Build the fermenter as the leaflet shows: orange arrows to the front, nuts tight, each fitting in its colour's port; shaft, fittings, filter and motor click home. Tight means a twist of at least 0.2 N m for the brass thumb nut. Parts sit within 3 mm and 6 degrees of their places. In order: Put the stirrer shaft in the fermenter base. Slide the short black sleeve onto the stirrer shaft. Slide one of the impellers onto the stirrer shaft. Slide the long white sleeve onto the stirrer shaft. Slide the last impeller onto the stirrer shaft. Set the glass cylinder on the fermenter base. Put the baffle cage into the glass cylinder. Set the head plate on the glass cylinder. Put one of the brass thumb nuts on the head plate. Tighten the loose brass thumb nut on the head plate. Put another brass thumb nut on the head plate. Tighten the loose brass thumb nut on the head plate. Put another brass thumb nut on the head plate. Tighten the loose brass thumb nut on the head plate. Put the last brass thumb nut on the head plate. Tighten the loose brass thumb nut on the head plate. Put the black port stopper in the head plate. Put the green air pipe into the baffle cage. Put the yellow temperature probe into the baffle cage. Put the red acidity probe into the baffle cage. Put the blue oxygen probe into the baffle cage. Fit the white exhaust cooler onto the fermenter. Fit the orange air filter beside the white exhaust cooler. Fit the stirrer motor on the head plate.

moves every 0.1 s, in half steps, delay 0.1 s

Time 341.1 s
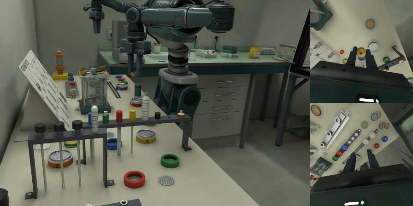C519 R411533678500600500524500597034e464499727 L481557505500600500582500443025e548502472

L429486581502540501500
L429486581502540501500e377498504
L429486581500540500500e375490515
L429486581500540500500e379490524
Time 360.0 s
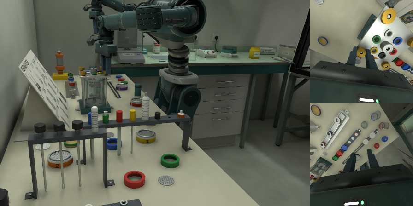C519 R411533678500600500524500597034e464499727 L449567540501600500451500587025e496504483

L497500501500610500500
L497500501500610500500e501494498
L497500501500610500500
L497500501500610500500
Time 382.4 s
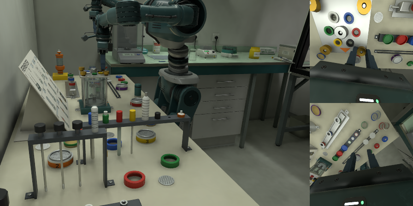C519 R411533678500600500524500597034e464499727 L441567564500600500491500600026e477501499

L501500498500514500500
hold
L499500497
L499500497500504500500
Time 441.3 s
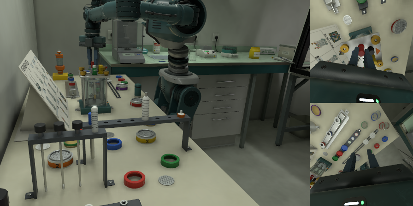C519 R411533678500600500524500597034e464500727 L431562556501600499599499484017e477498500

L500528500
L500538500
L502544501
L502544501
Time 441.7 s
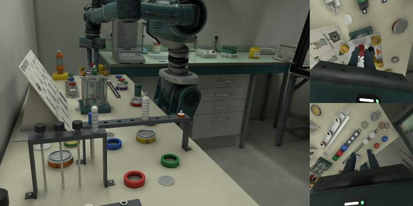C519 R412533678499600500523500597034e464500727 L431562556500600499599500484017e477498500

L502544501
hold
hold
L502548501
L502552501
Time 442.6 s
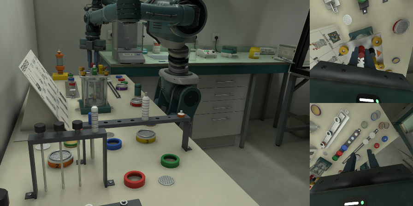C519 R412533678499600500524500597034e464500727 L431564556499600498599500484017e476499500

L501530498
L501516498
L503506499
L500498500
L500496500
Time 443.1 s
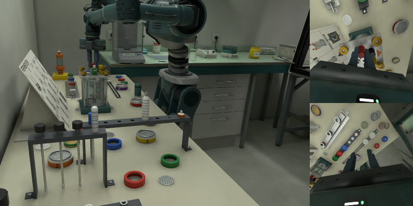C519 R411533678500600500524500597034e464500727 L431564556500600499599500484017e477499500

hold
hold
L500498500501500498510
L501500498501500498507
hold
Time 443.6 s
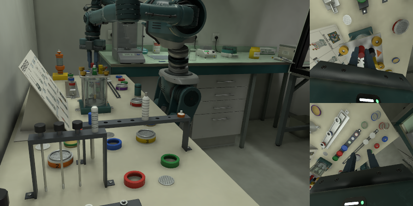C519 R411533678500600500524500597034e464500726 L431564556500600499599500484023e477499499

L502500501
L502482501500500500500
L500462500
L498458499e503472499
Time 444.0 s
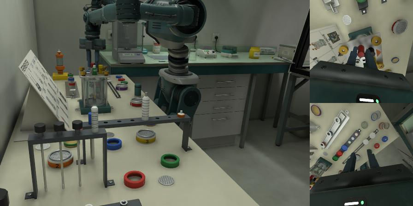C519 R411533678500600500524500597034e464500727 L431561556500600499599499484024e477497499

L500468500
L500484500498500499500
L500494500
hold
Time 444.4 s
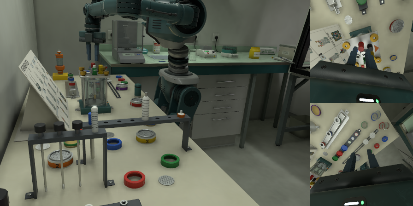C519 R411533678500600500524500597034e464500727 L431555556501600499599499484024e477493500

hold
L501486498500500500512
L501470494
L506472471500496500500
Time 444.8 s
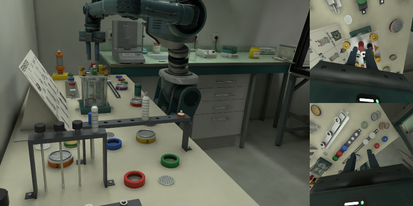C519 R411533678500600500524500597034e464500727 L431553556501600499599499484034e478492499

L513484443500492500500
L519498416500490500500
L521508401500490500500
L522512395500488500500
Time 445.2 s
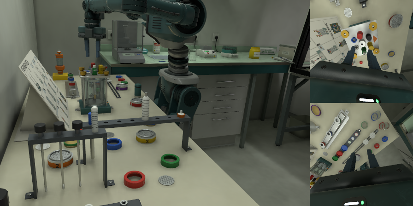C519 R411533678500600500524500597034e464500727 L434551543500600499599499489036e488492489

L522512395500488500500
L522512395500488500500
L522514395500488500500
L522514395500486500500e568502468
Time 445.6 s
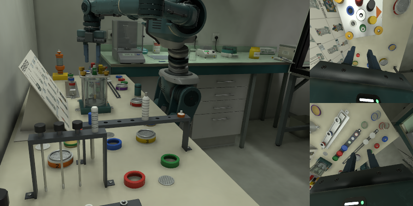C519 R411533678500600500524500597034e464500727 L439553520500600500600500498036e503495479

L522512395500486500500
L522510395500488500500
L522512395498488499500
L522512395498488499500
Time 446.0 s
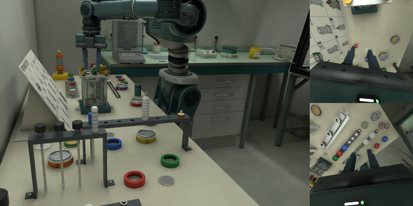C519 R411533678500600500524500597034e464500727 L444556498500600500600500507036e516496475

L522512395500488500500
L522512395500488500500
L522512395500486500500
L522512395500486500500
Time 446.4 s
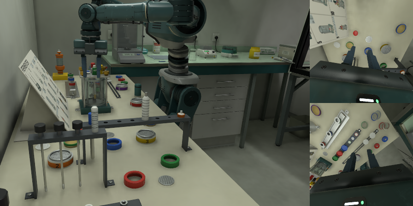C519 R411533678500600500524500597034e464500727 L449558476500600500599500516036e523498473

L522512395500488500500
L522512395499488502500
L521512397497488501500e497500501
L520512398498488499500e487500502
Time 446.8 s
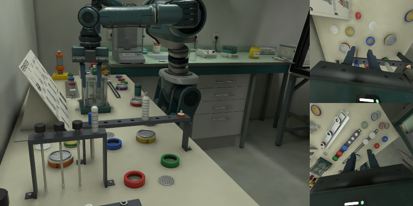C519 R411533678500600500524500597034e464500727 L454561453500600501597500526036e525499472

L518510406500490500500e479500504
L516512421500490500500e477506503
L513510438499492502500
L508514463
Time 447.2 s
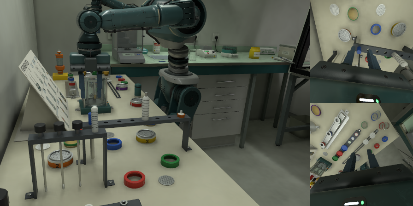C519 R411533678500600500524500597034e464500727 L458563435500600501594500533036e521500473

L502518480498498499500
L500512493
L501506498
hold
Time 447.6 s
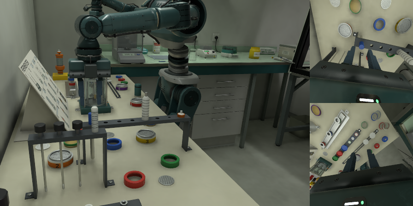C519 R411533678500600500524500597034e464500727 L459566431500600500594500534036e519501473

hold
hold
L500516500
L502532501502500501500
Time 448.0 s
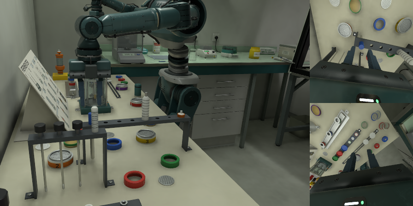C519 R411533678500600500524500597034e464500727 L459567431500600500594500534036e519502473

L501540503
L499536502
L497530501
L499524502
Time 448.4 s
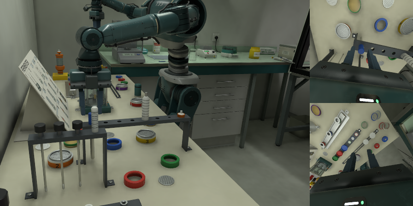C519 R411533678500600500524500597034e464500727 L459575431500600500594500534036e518505474

L500512500
hold
L500500500
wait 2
L500500500500500500464
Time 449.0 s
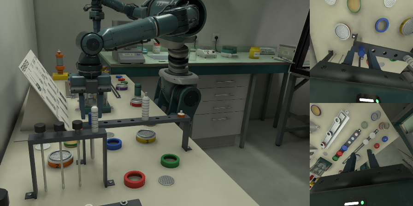C519 R411533678500600500524500597034e464500727 L459576431500600500594500534036e518505474

hold
hold
hold
hold
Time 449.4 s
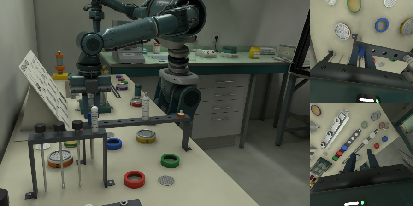C519 R411533678500600500524500597034e464500727 L459576431500600500594500534018e518505474

hold
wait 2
L500468500
L500434500
L501404498
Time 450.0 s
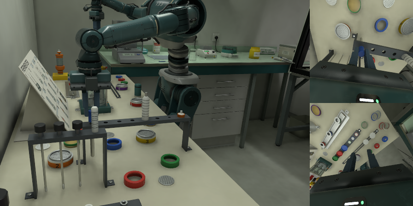C519 R411533678500600500524500597034e464500727 L459570431500600500594500534018e519503474

L501392498
L501396498
L500410500498498499500
L499432502498500499500
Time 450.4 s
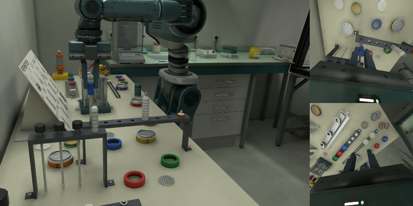C519 R411533678500600500524500597034e464500727 L459549431499600501594500535018e521496473

L497450510498504499500
L490466536500514500500
L483476564500524500500
L476476588500534500500e515486497
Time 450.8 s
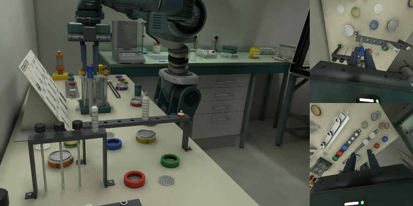C519 R411533678500600500524500597034e464500727 L457541438500600500597500526018e523494473

L473474602500538500500
L471474606502540501500
L472474607503540499500
L471474608501540498500
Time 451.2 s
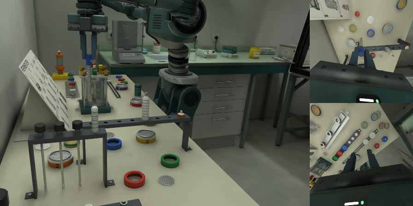C519 R411533678500600500524500597034e464500727 L451535460500600500600500497018e523491473

L470474607500540500500
L470472607500540500500
L471474608501540498500
L471474606500542500500e459478515
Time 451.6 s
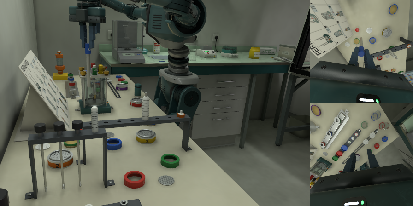C519 R411533678500600500524500597034e464500727 L444530483500600500595500468018e517489475

L471474606502540501500e455478518
L472474607502540501500e450476522
L472474607501540498500
L471474606501540498500
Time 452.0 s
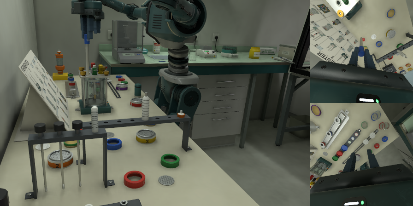C519 R411533678500600500524500597034e464500727 L438524505500600500581500441018e506484480

L470474607500540500500
L470474607500540500500
L471474606500540500500
L471474606502540501500
